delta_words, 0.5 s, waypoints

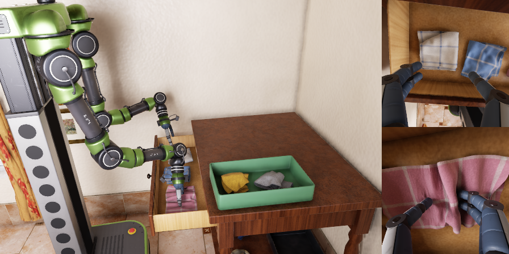R -102 908 1092, 0 100 1, -3 -1 100, 48, tips 0 -33 145, 12 31 146, -12 31 147. L -158 780 1466, 21 98 2, 8 0 -100, 90, tips 0 54 146, 12 -53 147, -12 -52 147. Base. Camera 1542, -2 43 90, 100 5 0

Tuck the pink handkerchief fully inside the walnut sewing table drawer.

R up 6 near 1 tipaway 0 open 7t500497501i500502500m500504500 L right 0 open 1t500500500i500500500m500500500
